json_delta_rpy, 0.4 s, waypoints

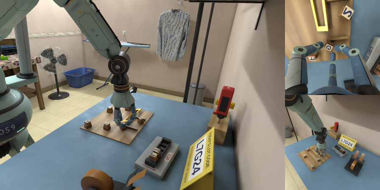R 470 209 48, 4 6 -100, 82 -58 0, 28, tips 0 -35 147, 13 7 147, -13 8 147. Base. Camera 769 -322 442, -35 85 -40, 91 41 5

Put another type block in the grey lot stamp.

{"arm": {"position": {"x": -0.1, "y": 0.0, "z": -9.5}, "index": {"index_x": 0.1, "index_y": 0.0, "index_z": -0.2}, "middle": {"middle_x": -0.7, "middle_y": 0.7, "middle_z": 0.0}}, "base": {"forward": 0.0, "left": 0.1, "turn_left": 0.0}}
